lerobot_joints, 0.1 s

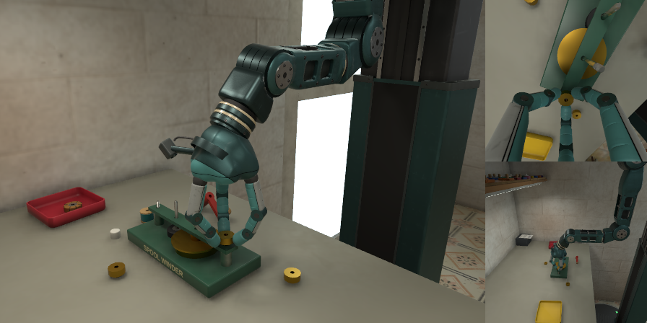R joints -15 -7 97 -8 -50 -168, 394 70 76, 0 0 -100, -100 -9 0, 22, tips 0 -19 152, 16 9 153, -18 10 152. Torso joints 834. Base. Camera 628 484 340, -51 -80 -31, -84 54 0
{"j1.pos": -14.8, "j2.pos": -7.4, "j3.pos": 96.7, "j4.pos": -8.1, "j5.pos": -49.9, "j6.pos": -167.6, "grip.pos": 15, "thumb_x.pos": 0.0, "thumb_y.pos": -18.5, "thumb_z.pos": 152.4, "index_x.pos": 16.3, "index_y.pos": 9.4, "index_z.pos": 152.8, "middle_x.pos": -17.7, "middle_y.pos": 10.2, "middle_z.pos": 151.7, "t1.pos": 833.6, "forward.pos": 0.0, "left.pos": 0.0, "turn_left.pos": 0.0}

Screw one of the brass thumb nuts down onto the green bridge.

{"j1.pos": -18.8, "j2.pos": -6.3, "j3.pos": 95.3, "j4.pos": -21.9, "j5.pos": -54.8, "j6.pos": -144.4, "grip.pos": 4, "thumb_x.pos": 0.0, "thumb_y.pos": -10.1, "thumb_z.pos": 148.8, "index_x.pos": 4.5, "index_y.pos": 2.6, "index_z.pos": 147.0, "middle_x.pos": -7.8, "middle_y.pos": 4.8, "middle_z.pos": 147.2, "t1.pos": 833.6, "forward.pos": 0.0, "left.pos": 0.0, "turn_left.pos": 0.0}
